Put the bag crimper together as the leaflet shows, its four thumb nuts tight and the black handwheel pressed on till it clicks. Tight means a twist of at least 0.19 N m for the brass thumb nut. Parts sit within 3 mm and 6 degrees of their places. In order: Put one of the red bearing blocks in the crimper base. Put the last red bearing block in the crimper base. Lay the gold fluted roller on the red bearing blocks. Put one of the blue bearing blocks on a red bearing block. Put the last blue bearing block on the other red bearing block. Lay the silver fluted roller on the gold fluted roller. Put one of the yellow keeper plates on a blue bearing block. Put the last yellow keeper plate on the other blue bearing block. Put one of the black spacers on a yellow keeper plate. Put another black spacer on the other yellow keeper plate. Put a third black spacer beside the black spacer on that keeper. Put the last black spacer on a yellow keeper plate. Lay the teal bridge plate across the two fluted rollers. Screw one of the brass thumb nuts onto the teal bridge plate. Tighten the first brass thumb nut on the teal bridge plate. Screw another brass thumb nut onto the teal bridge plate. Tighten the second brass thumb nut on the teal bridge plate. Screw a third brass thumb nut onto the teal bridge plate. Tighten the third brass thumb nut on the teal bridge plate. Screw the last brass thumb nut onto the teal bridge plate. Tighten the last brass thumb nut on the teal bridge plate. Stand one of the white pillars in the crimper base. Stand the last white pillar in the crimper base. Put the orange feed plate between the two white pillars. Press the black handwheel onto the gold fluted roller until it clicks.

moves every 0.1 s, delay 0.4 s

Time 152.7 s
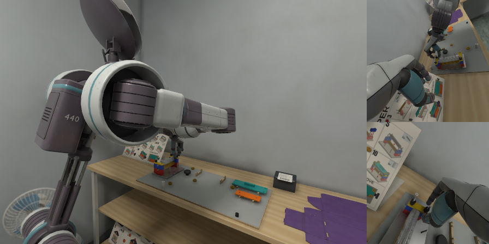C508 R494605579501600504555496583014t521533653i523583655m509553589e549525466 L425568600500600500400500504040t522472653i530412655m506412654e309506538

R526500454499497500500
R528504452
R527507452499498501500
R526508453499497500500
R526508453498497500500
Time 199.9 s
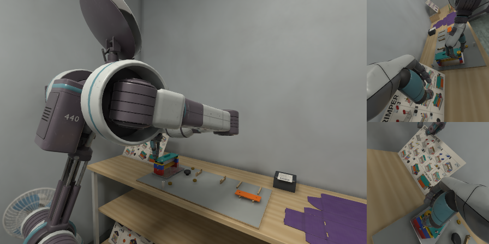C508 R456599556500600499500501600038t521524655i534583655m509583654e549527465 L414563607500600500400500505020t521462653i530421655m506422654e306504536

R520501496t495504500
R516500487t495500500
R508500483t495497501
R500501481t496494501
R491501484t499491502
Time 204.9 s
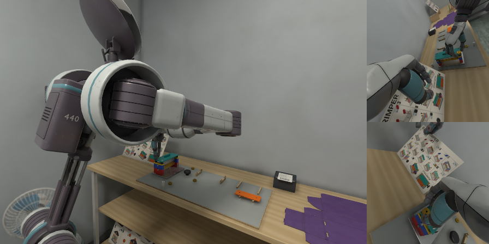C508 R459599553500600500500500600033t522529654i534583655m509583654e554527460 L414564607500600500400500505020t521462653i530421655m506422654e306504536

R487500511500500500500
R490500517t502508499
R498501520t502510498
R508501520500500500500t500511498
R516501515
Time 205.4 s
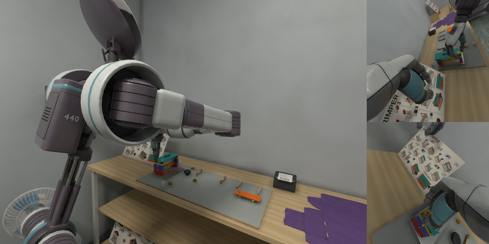C508 R456599555499600500500500600035t520527654i534583655m509583654e551527463 L414563607500600500400500505020t521462653i530421655m506422654e306504536

R522500507
R521500496t499497501
R516500487t500495501
R508500482
R499500480
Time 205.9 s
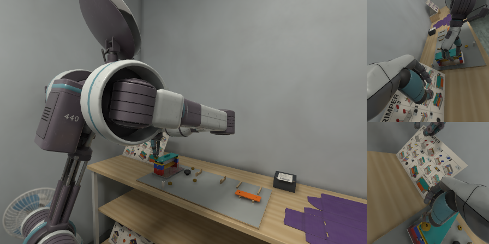C508 R459599563499600499500501600024t522538652i534583655m509583654e550526464 L414564607500600500400500505020t521462653i530421655m506422654e306504536

R491500482t501497501
R483501487t501496501
R484500491t502497501
R491500491t503499500
R498501493501492500500t503501500
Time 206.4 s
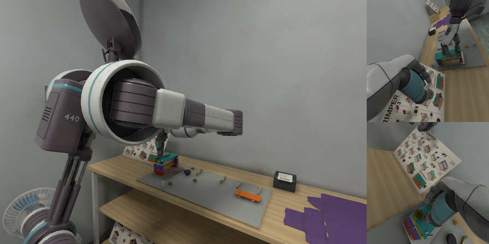C508 R464599555499600500500500600028t520535653i534583655m509583654e555526458 L414563607500600500400500505020t521462653i530421655m506422654e306504536

R501502497502481500500t501501500
R502501499502482500500t500501500
R501500500501491501500
hold
hold
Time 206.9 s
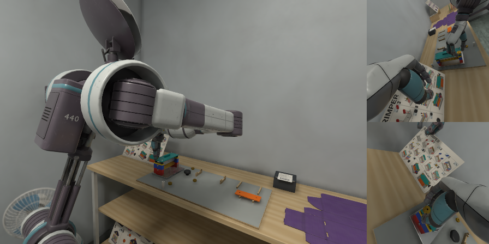C508 R459600551499600501492499600031t522532653i534583655m509583654e557526457 L414564607500600500400500505020t521462653i530421655m506422654e306504536

Rt499501500i500499500m500499500
Rt499505500i500496500m500496500
Rt500506500i500495500m500495500
Rt500506500i500495500m500495500
Rt500505500i500495500m500495500
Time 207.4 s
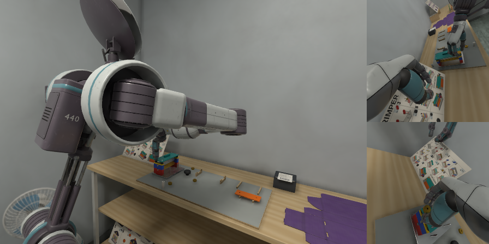C508 R459600551499600502479498598030t522532653i534583655m509583654e558525456 L414564607500600500400500505020t521462653i530421655m506422654e306504536

Rt500500499i500495500m500495500
Rt500502499i500499499m500499499
Rt501514496i499495498m500495497
Rt503526492i498490496m499490495
Rt503532488i497486495m499487494
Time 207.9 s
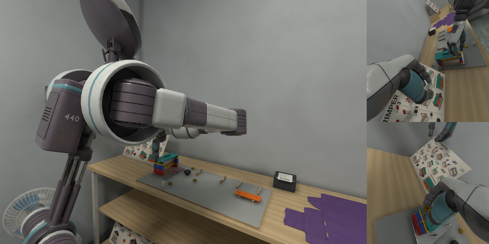C508 R460600551499600502480498598018t521537653i534576655m509576655e558525456 L414563607500600500400500505020t521462653i530421655m506422654e306504536

Rt503530489
R500500501500511500500m499487494
R500500500500526500500
R499500500500536500500
R499500500500539499500
R499499500500539499500
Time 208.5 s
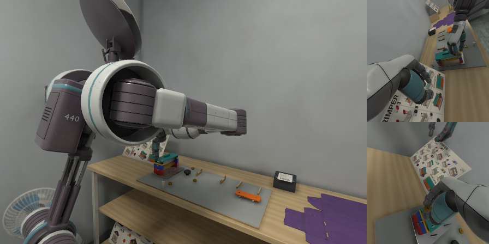C508 R460600550499600502481498598015t521541653i533576654m509576654e557526456 L414563607500600500400500505020t521462653i530421655m506422654e306504536

R499500500500539499500
R499499500500539499500
R499499500500539500500
R499499501500539500500
R499499500499539500500
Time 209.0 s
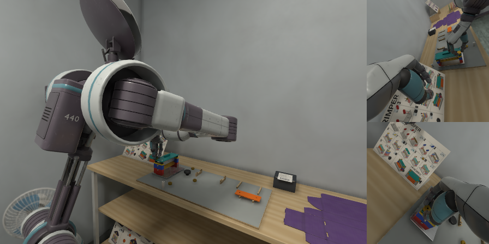C508 R459600550499600502544498590015t521541653i533576654m508576654e545537465 L414564607500600500400500505020t521462653i530421655m506422654e306504536

R498500500499538500500
R498500500499538499500
R498500500499539499500
R499499500500538499500
R500499500499525500500t507526490m500486494
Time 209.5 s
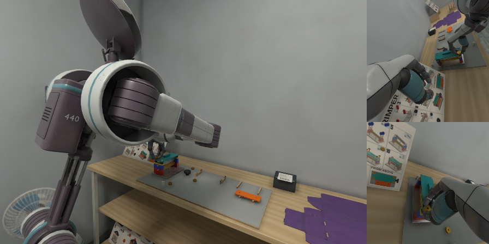C508 R459600550498600503591500541014t520541653i533576654m508576654e528546474 L414564607500600500400500505020t521462653i530421655m506422654e306504536

R500499499499510500500
hold
hold
R500500500500500500500
hold
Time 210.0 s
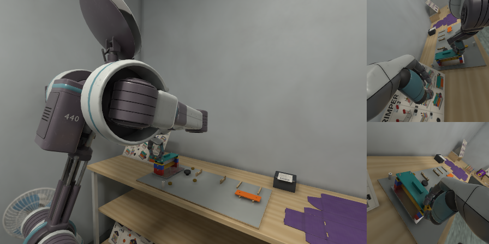C508 R458600551501600503599500485013t519542652i534575654m509576654e518528485 L414564607500600500400500505020t521462653i530421655m506422654e306504536

hold
hold
Rt506524491m499487495
Rt503511497i499494498m500494498
Rt500499500i500501500m501500500
Rm500501500
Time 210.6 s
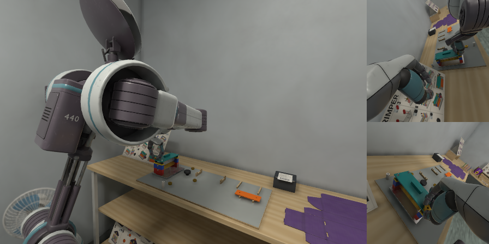C508 R458600551501600503599500485013t520542652i534575654m508576654e518528485 L414564607500600500400500505020t521462653i530421655m506422654e306504536

hold
R500500500t501500500i500501500m500501500
Rt500499500i500502500m500502500
Rt501494500i500506500m500506500
Rt501492500i499507500m500507500
Rt502494500i499505500
Ri500501500m500501500
R500499500499500500500i500499500
R499497499497499501500e499489503
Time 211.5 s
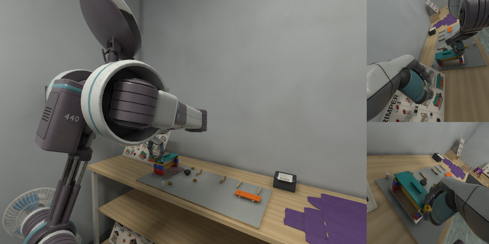C508 R458600551501600503599500485024t520537653i534581654m509581654e518528485 L414564607500600500400500505020t521462653i530421655m506422654e306504536

R499497499497487501500e507488499
R500499499498470501500e519497491
R502500498499459500500e529513481
R503500498500456500500e534519476
R502500499501456501500e537517473
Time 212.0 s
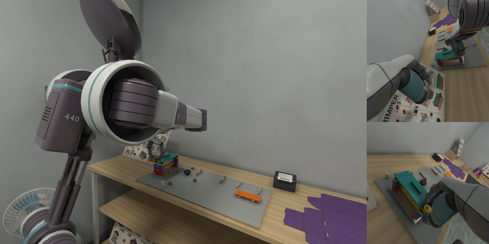C508 R458599550500600501599500487031t521532653i534583654m509584654e519525486 L414564607500600500400500505020t521462653i530421655m506422654e306504536

R501501500501456501500e538509472
R502499500501455500500
R502499500501455501500e539483473
R502499500501455502500e538486471
R502500500501456502500e535494469
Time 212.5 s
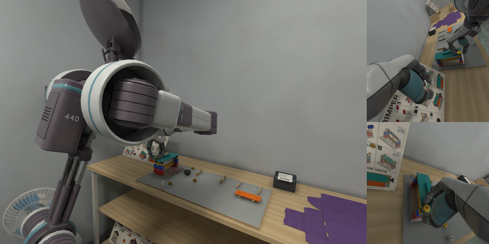C508 R459599550500600499582501557031t521532653i534583654m509584654e535531475 L414564607500600500400500505020t521462653i530421655m506422654e306504536

R502500500502456501500
R502501500503456502500
R502501500503468502500
R502500500502486502500
hold
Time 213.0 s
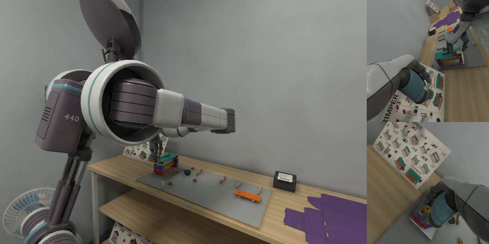C508 R459599550502600500508500600031t521532653i534583654m509584654e552524462 L414563607500600500400500505020t521462653i530421655m506422654e306504536

hold
Rt500499500
Rt500503500i500497500m500497500
Ri500496500m500496500
Rm500496500
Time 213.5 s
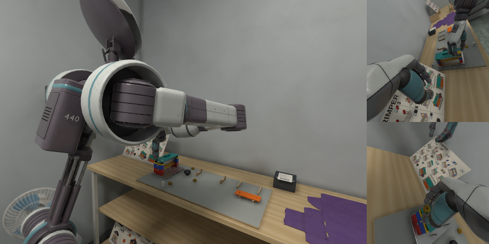C508 R460599550500600503480497598031t521532653i534583654m509584654e558520457 L414564607500600500400500505020t521462653i530421655m506422654e306504536

Rt500503500i500496500m500496500
Ri500496500m500496500
Rt500503500i500496500m500496500
R500500500499499500500t500503500i500501500m500496500
Rm500496500
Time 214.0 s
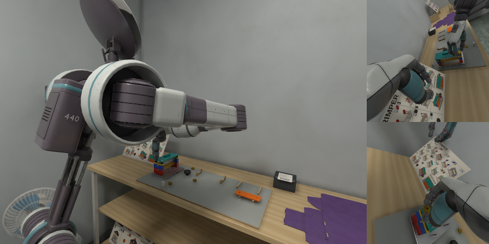C508 R460599550499600503480497598023t522535653i534579654m509579654e558520457 L414563607500600500400500505020t521462653i530421655m506422654e306504536

R500500500500500500500t500501500i500498500m500499500
Rt501512497i499492498m500495497
Rt502519494i498489497m500492496
Rt501517495
R500500500500511500500t502518494i498490497m499491496
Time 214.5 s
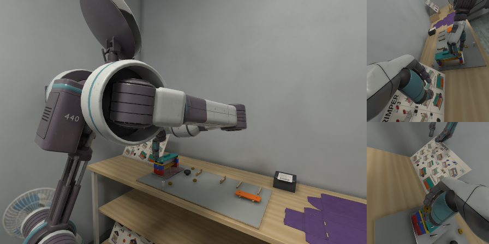C508 R460599551499600502479498598019t522538653i534578655m509576655e558520458 L414564607500600500400500505020t521462653i530421655m506422654e306504536

R499500499500526500500t502518494
R499501499500536500500t503521492i498489496m499489495
R499500500500539499500t504524492i498487496m500488495
R498500500500539499500t504525491i498486495m500487494
R498500500500539499500
R498500500500539500500
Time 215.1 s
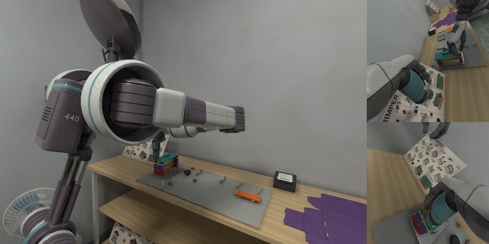C508 R459599550499600502510498599015t521540652i533576654m508575654e554526460 L414564607500600500400500505020t521462653i530421655m506422654e306504536

R499501500499539500500t507525491i498489496m499486494
R499500500499539500500
R499502499499539499500
R498504500499539500500t503513495m499489495
R498503500500539501500t504514494
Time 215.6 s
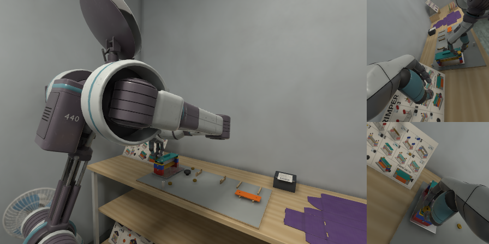C508 R459599551499600503566499575012t518542652i534573653m509576654e538536471 L414564607500600500400500505020t521462653i530421655m506422654e306504536

R498503499501540502500
R499501500502539503500
R499501499501526503500
R498501499500511501500
R498501499
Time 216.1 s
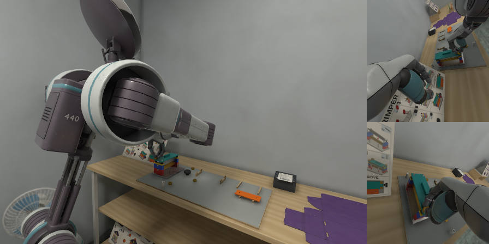C508 R459598551499600504599501514002t519550649i533570652m509575654e524535481 L414564607500600500400500505020t521462653i530421655m506422654e307504536

hold
R499500500500500500500
hold
hold
hold
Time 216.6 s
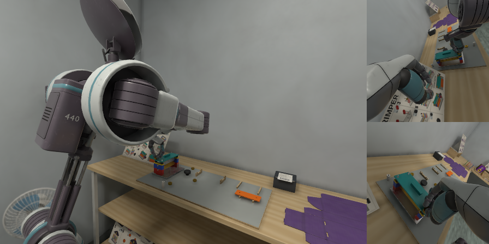C508 R459598551498600506599503484002t518550649i533569652m509576654e521530484 L414564607500600500400500505020t521462653i530421655m506422654e306504536

R500500500500500500500
hold
hold
hold
hold
Rt506512495i499496498m499489495
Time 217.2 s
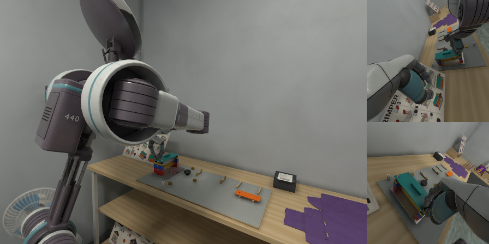C508 R459598551498600506599503485002t518550649i533569652m509575654e521530484 L414563607500600500400500505020t521462653i530421655m506422654e306504536

Rt505501500i499503501m500496498
Rt504488503i501511502m500505500
Rt504483504i501514502m500508500
Rt502481504i501514502m500509501
Rt500486503i500506501m500505501
Rt500496501
Rt500501500i500499500
R499501499498500500500m500499500
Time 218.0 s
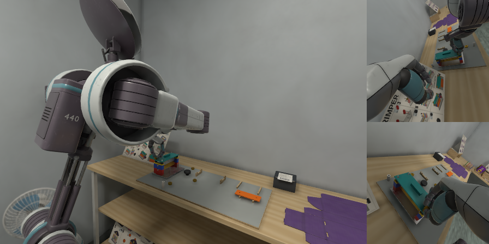C508 R459598551498600506599503485026t522535653i534582654m509582654e521530484 L414563607500600500400500505020t521462653i530421655m506422654e306504536

R497504498495501499500e492487507
R497504498494491499500e496482506
R498501499497474499500e511491496
R500500498499461500500e525510484
R502500498500456500500e533518478
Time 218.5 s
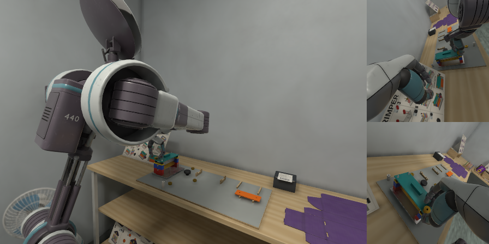C508 R459599550499600503599502484031t522532653i534583655m509583655e519528485 L414563607500600500400500505020t521462653i530421655m506422654e306504536

R502500499500455501500e536518474
R502500500501455501500e538512472
R501499500501456501500
R501500499501456501500e538485474
R502499500501455501500
